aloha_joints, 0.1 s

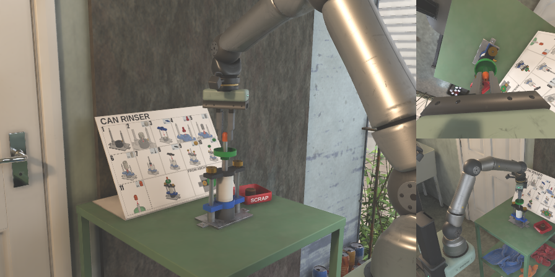R joints -1 25 -13 89 6 66 46, 570 -75 230, 0 0 -100, 85 53 0, 15. Torso joints 533. Camera -201 701 450, 72 -67 -20, -68 -73 1
[-0.023, 0.433, -0.222, 1.561, 0.100, 1.160, 0.796, 0.14, 0.533]

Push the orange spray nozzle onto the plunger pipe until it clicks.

[-0.022, 0.435, -0.221, 1.566, 0.101, 1.152, 0.796, 0.00, 0.533]
